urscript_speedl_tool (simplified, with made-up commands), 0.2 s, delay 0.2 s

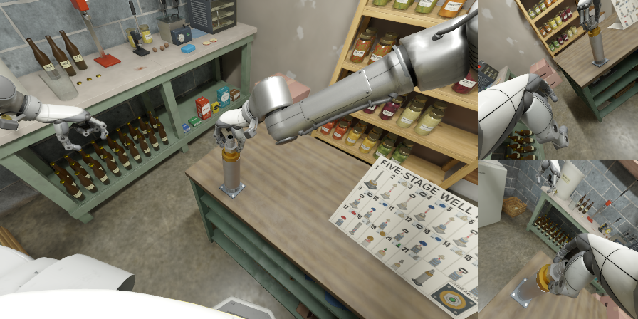R -27 462 449, -1 100 2, -84 -2 54, 37, tips 14 23 134, 25 77 135, 6 76 136, -11 43 71. L -463 456 455, 5 100 -6, -73 0 -69, 37, tips 13 -14 128, 16 -88 129, 7 -47 80, -11 -43 71. Base. Camera 708, 0 76 65, 100 0 0

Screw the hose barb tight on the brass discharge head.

right: speedl(in_tool([0.002, 0.001, 0.003, 0.01, -0.01, 0.82]), a=5)
right: rq_move(206)
right: set_thumb([-0.002, 0.005, -0.002])
right: set_index([0.000, -0.007, 0.000])
right: set_middle([0.000, 0.006, -0.001])
right: set_ring([0.000, 0.000, 0.000])
left: speedl(in_tool([0.000, 0.000, 0.000, 0.00, 0.00, 0.00]), a=5)
left: rq_move(163)
left: set_thumb([0.000, 0.000, 0.000])
left: set_index([0.000, 0.000, 0.000])
left: set_middle([0.000, 0.000, 0.000])
left: set_ring([0.000, 0.000, 0.000])
set_base([0.000, 0.000, 0.00])
